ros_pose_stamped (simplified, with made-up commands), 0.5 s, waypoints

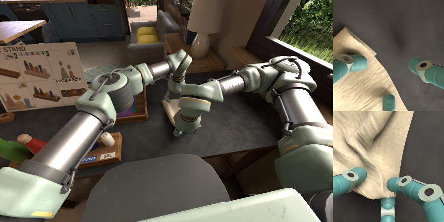R 369 -132 31, 21 -1 -98, -98 0 -21, 21, tips 0 -39 147, 8 2 145, -8 3 146. L 599 -152 20, 23 -2 -97, 97 -9 23, 60, tips 0 36 147, 35 -18 147, -33 -19 147. Base. Head -10 48. Camera 102 -15 478, 66 -12 -75, -17 -98 0
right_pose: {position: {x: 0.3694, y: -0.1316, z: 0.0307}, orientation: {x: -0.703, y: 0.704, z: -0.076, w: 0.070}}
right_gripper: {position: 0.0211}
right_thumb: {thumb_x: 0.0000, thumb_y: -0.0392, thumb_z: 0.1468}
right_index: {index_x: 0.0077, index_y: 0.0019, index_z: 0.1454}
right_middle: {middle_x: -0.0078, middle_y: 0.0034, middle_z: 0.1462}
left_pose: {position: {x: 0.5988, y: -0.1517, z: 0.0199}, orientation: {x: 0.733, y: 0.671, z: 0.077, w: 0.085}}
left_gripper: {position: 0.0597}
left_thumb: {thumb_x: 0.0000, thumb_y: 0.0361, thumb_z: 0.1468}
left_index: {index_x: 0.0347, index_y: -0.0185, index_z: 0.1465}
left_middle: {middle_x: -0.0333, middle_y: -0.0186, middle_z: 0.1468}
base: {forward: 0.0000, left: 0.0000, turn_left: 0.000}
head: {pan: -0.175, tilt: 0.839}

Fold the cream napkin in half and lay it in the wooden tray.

right_pose: {position: {x: 0.3698, y: -0.1318, z: 0.0306}, orientation: {x: -0.703, y: 0.704, z: -0.076, w: 0.070}}
right_gripper: {position: 0.0063}
right_thumb: {thumb_x: 0.0000, thumb_y: -0.0402, thumb_z: 0.1468}
right_index: {index_x: 0.0044, index_y: 0.0023, index_z: 0.1444}
right_middle: {middle_x: -0.0037, middle_y: 0.0021, middle_z: 0.1443}
left_pose: {position: {x: 0.5965, y: -0.1445, z: 0.0146}, orientation: {x: 0.734, y: 0.669, z: 0.076, w: 0.090}}
left_gripper: {position: 0.0396}
left_thumb: {thumb_x: 0.0000, thumb_y: 0.0284, thumb_z: 0.1468}
left_index: {index_x: 0.0246, index_y: -0.0138, index_z: 0.1466}
left_middle: {middle_x: -0.0241, middle_y: -0.0141, middle_z: 0.1462}
base: {forward: 0.0001, left: 0.0000, turn_left: 0.000}
head: {pan: -0.176, tilt: 0.839}
